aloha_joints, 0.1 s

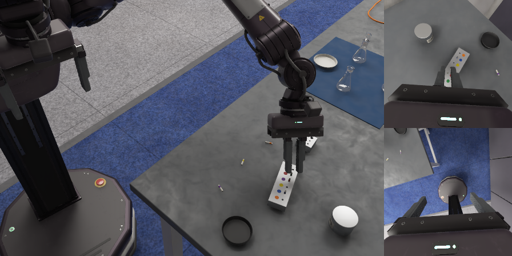R joints 148 3 -102 89 -84 58 173, 373 51 294, 0 0 -100, 0 -100 0, 110. L joints -44 121 16 80 -21 33 91, 615 451 51, 48 -31 -82, -54 -84 0, 14. Torso joints 639. Camera 896 -31 715, -56 40 -72, 58 81 0
[-0.775, 2.118, 0.275, 1.394, -0.360, 0.567, 1.592, 0.12, 2.584, 0.048, -1.786, 1.550, -1.464, 1.012, 3.014, 1.00, 0.639]

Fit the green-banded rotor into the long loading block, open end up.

[-0.786, 2.118, 0.279, 1.393, -0.354, 0.563, 1.593, 0.12, 2.584, 0.047, -1.786, 1.549, -1.464, 1.012, 3.013, 1.00, 0.639]
